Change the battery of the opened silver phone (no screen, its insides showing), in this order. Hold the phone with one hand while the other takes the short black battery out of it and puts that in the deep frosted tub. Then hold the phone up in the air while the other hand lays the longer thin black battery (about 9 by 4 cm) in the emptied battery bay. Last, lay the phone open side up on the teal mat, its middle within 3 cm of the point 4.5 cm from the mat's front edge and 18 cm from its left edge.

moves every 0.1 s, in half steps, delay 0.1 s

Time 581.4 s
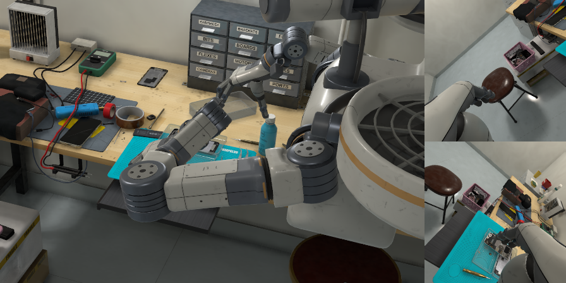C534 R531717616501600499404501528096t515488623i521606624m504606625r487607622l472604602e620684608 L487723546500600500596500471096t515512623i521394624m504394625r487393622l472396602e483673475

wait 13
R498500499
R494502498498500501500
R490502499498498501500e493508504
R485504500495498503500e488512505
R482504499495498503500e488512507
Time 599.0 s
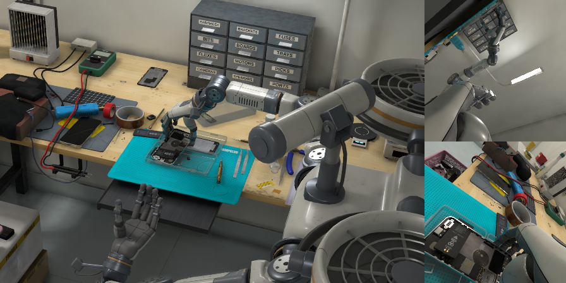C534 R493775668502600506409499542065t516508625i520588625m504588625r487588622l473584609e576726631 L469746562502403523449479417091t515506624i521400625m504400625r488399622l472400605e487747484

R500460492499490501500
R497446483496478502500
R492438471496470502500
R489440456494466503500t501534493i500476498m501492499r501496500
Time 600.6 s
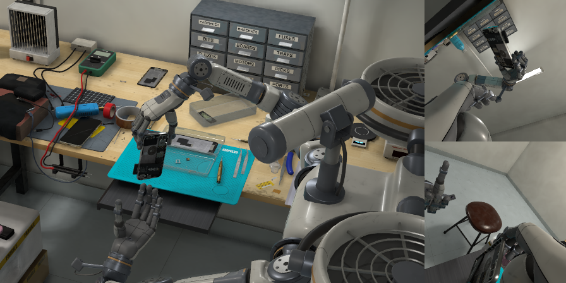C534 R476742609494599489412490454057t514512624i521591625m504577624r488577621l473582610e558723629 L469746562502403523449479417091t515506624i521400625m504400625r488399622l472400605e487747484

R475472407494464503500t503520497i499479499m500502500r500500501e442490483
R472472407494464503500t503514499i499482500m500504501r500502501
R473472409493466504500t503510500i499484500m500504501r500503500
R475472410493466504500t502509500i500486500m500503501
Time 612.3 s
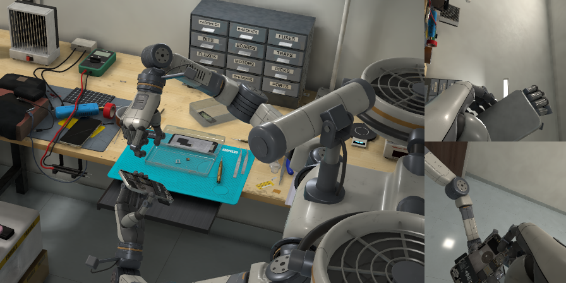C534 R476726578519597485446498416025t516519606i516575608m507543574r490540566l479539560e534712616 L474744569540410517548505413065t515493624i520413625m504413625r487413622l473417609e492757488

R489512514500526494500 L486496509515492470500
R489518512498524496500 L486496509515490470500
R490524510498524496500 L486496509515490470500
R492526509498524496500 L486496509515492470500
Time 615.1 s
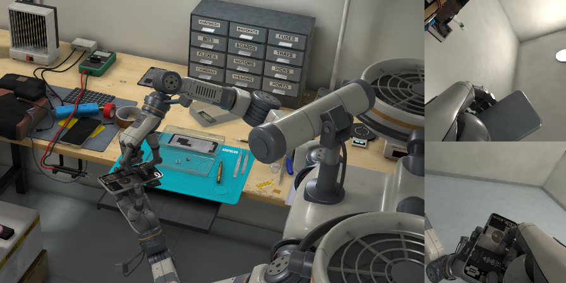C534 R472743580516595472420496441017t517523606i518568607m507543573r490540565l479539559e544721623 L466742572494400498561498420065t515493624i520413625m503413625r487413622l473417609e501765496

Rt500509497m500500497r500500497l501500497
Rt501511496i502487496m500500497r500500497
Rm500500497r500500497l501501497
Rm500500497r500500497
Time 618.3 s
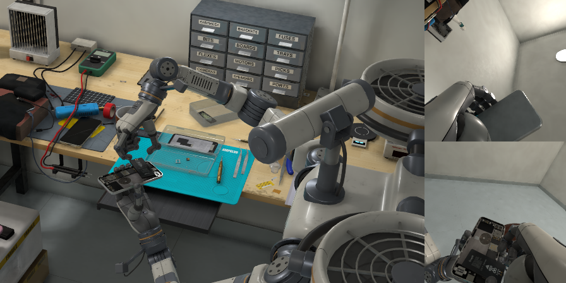C534 R470738584517593469417496444025t516519607i516575608m506544574r490540566l478539560e542719622 L466741572493400498561498420065t516493624i521413625m504413625r487413622l473417609e501765495

R504520490
hold
R500502500
hold
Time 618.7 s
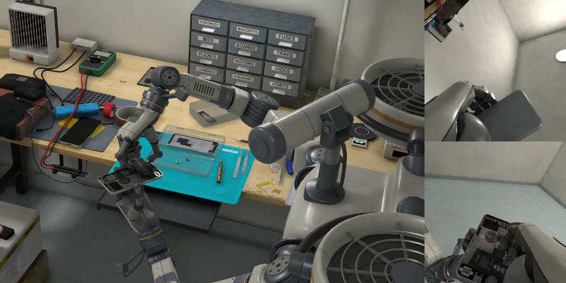C534 R471741583517593469417496444025t516519607i516575608m506544574r490540566l478539560e542721623 L466741572493400498561498420065t516493624i521413625m504413625r487413622l473417609e501765495

hold
R502504504497504500500
R503508506494508500500
R502510504
R500508500
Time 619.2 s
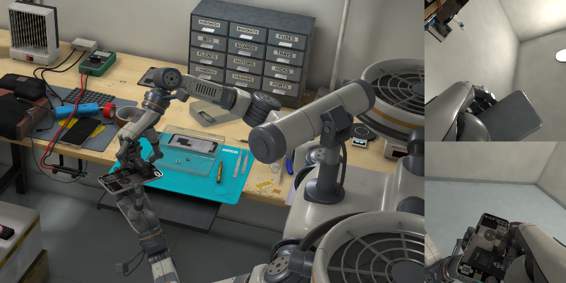C534 R471742583516593466415495448025t516519607i516575608m506544574r490540566l478539560e544722624 L466741572493400498561498420065t516493624i521413625m504413625r487413622l473417609e501765495

R500504500
hold
Rt501506500i501494500
Rt501512500i501488500
Ri501488500
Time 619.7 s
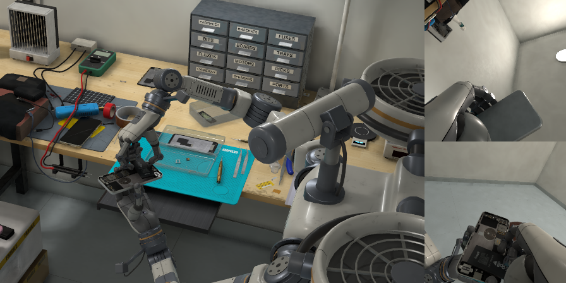C534 R471742583516593466415495448021t517522607i517571608m506544574r490540566l478539560e544722624 L466742572493400498561498420065t516493624i521413625m504413625r487413622l473417609e501765495

Rt500505500i500500499
Rt500499498i501496497m500500499r500500499l501500499
Rt500504496i502491495m500500497r500500497l501500497
Rt500507496i502487495
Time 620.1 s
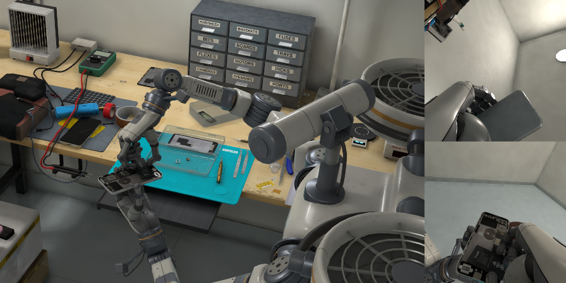C534 R471742583516593466415495448017t517524607i517568608m506544574r490540565l479539559e544722624 L466742572493400498561498420065t516493624i521413625m504413625r487413622l473417609e501765495

Ri502490496m500500497r500500497l501500497
Rt500512495i502487495m500500497r500500497l501500497
Rm500500497
Rm500500497r500500497l500500498
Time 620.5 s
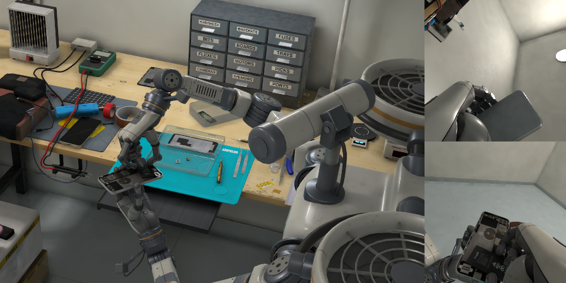C534 R471742583516593466415495448017t517523607i517568608m506544569r490540561l480539555e544722624 L466741572493400498561498420065t516493624i521413625m504413625r487413622l473417609e501765495

Rm500500497l500500498
R500496500m500500497r500501497l500500498
R500490500
R501482501m500500497l500501499
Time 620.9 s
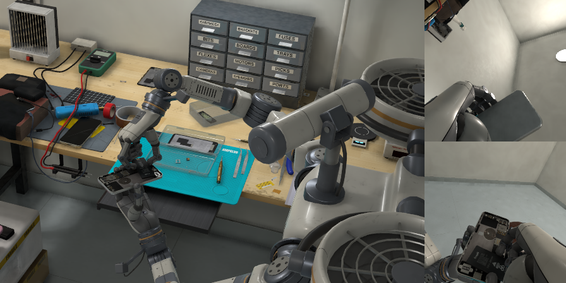C534 R471742583516593466415495448017t517524607i517568608m506544566r491541558l479539553e544722624 L466741572493400498561498420065t516493624i521413625m504413625r487413622l473417609e501765495

R503476503m500501498r499501498l500501499
R503464508500504500500
R505456518500508500500
R510466537503518500500m500501499r500502499l500501499
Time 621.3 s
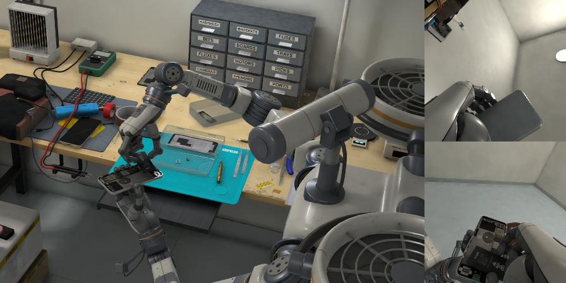C534 R471735585515593465414495449018t517524607i517568608m506545563r490542556l479540552e544719624 L466741572493400497561498420065t516493624i521413625m504413625r487413622l473417609e501765496

R514484555503530500500
R516494567501534499500e554492521
R516500570503536497500
R516500570504536498500
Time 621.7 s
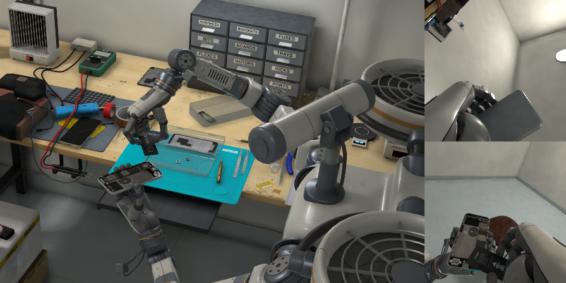C534 R474732597508593465405496469018t517524607i517568608m506545563r490543556l478541551e554717627 L466741572493400498561498420065t516493624i521413625m504413625r487413622l473417609e501765495

R518502569504536498500
R516500570503536500500 Lt501463493r501505499
R516500570503536500500
R518500569503536497500
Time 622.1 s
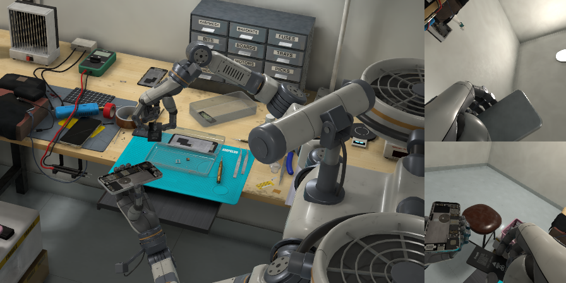C534 R478732613499594466400498496018t517524607i517568608m506545563r490543556l478541551e563718630 L466741572493400498561498420065t516493624i521413625m504413625r488413621l473417609e501765495

R518500569503538497500
R516500570504538498500
R516502570504536498500
R516504567504536498500
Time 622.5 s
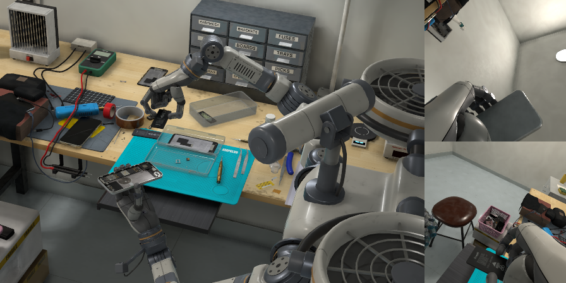C534 R481732628492595470403499524018t517524607i517568608m506545563r490543556l478541551e569718631 L466741572493400498561498420065t516493624i521413625m504413625r488413621l473417609e501765495

R520504569503538500500
R522504567503536500500
R522506567504536498500
R525510567503536497500t500508497i502490496l500501500
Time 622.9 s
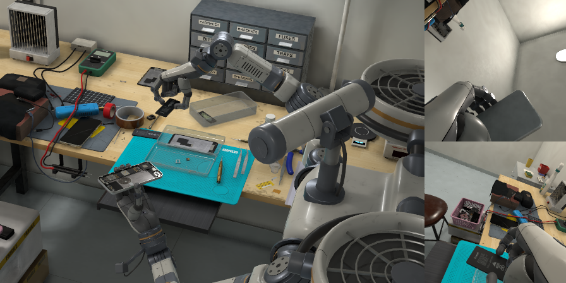C534 R485733643485596475413499550018t517524607i517568608m506545563r490543556l478541551e574718631 L466741572493400498561498420065t516493624i521413625m504413625r488413621l473417609e501765495

R526512566503536497500t500504498i501492498
R527512567504538498500
R527512567504536498500
R530514567504536498500
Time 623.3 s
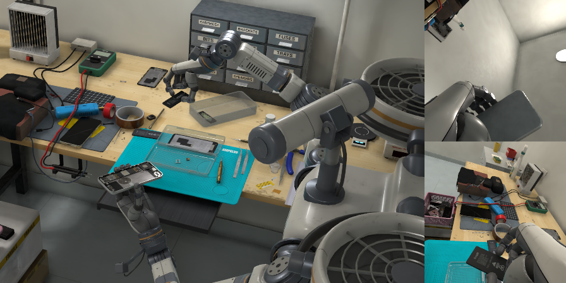C534 R491736658480596482430499572018t517524607i517568609m506545563r490543556l478542551e577719631 L466741572493400498561498420065t516493624i521413625m504413625r488413621l473417609e501765495

R533516567504538498500
R534518566503538500500
R536520564503536500500
R537522565504536498500
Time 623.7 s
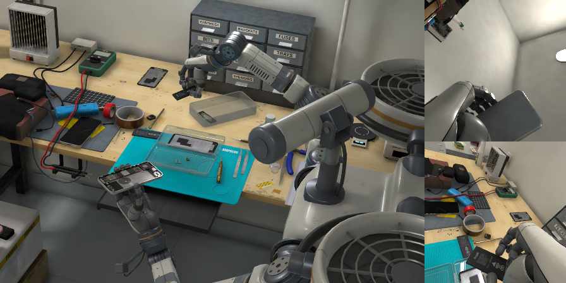C534 R498740673477597490453497588018t517524607i517568609m506545563r490543556l478542551e579720631 L466741572493400498561498420065t516493624i521413625m504413625r488413621l473417609e501765495

R539522564503536497500e504498498
R537522563503536497500e499498499
R537522565504538498500e496500499
R537524565504538498500t500505498i502492496e490500499
